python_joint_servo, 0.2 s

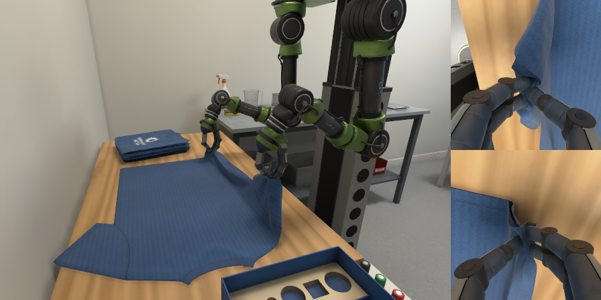R joints 12 -12 123 -162 80 -28, 415 -257 860, -8 0 -100, -95 -32 7, 0, tips 0 -9 146, 12 7 147, -12 8 147. L joints 3 -17 141 8 -89 170, 364 220 935, -8 0 -100, 98 -16 -8, 0, tips 0 8 146, 12 -4 147, -12 -4 147. Torso joints 633. Base. Camera 728 843 1284, -31 -88 -35, -94 33 0
right.servo_j([0.202, -0.216, 2.154, -2.822, 1.394, -0.486])
right.gripper.move(0.000)
right.move_thumb(0.000, -0.009, 0.146)
right.move_index(0.012, 0.007, 0.147)
right.move_middle(-0.012, 0.008, 0.147)
left.servo_j([0.047, -0.298, 2.457, 0.134, -1.551, 2.974])
left.gripper.move(0.000)
left.move_thumb(0.000, 0.008, 0.146)
left.move_index(0.012, -0.004, 0.147)
left.move_middle(-0.012, -0.004, 0.147)
torso.move(0.633)
base.move(0.000, 0.000, 0.000)

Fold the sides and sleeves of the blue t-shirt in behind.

right.servo_j([0.194, -0.163, 2.129, -2.829, 1.449, -0.470])
right.move_thumb(0.000, 0.014, 0.133)
right.move_index(0.012, -0.010, 0.139)
right.move_middle(-0.012, -0.011, 0.138)
left.servo_j([0.041, -0.162, 2.405, 0.134, -1.653, 2.987])
left.move_thumb(0.000, -0.015, 0.133)
left.move_index(0.012, 0.014, 0.138)
left.move_middle(-0.012, 0.014, 0.137)
